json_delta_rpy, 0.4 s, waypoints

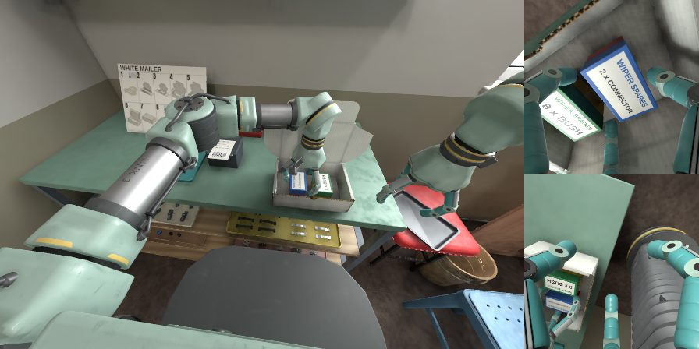R 397 -300 148, 14 0 -99, -96 26 -13, 89, tips 0 -52 147, 45 26 146, -45 26 147. L 506 -81 54, 0 0 -100, 2 100 0, 87, tips 0 52 146, 44 -26 146, -44 -26 146. Base. Head 7 46. Camera 106 7 490, 69 8 -72, 12 -99 0

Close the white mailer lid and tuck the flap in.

{"right": {"position": {"x": 45.1, "y": -44.4, "z": 34.1}, "rotation": {"roll": 13.9, "pitch": 1.7, "yaw": -5.3}, "grip": 0.63, "thumb": {"thumb_x": 0.0, "thumb_y": -0.2, "thumb_z": 0.0}, "index": {"index_x": 0.1, "index_y": 0.6, "index_z": 0.0}, "middle": {"middle_x": -0.1, "middle_y": 0.7, "middle_z": 0.0}}, "left": {"position": {"x": -9.8, "y": 19.2, "z": 71.3}, "rotation": {"roll": 0.0, "pitch": 0.1, "yaw": -16.8}, "grip": 0.62, "thumb": {"thumb_x": 0.0, "thumb_y": 0.6, "thumb_z": -0.2}, "index": {"index_x": 0.7, "index_y": -0.4, "index_z": 0.0}, "middle": {"middle_x": -0.5, "middle_y": -0.4, "middle_z": 0.0}}, "base": {"forward": 0.1, "left": 0.1, "turn_left": 0.0}}
